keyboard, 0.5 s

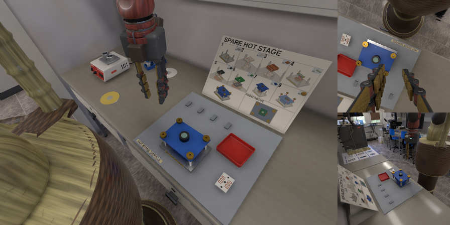R -74 312 374, 0 100 0, -94 0 33, 38. Base. Camera 615, -8 73 68, 99 10 0

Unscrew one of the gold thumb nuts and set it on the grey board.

> f41
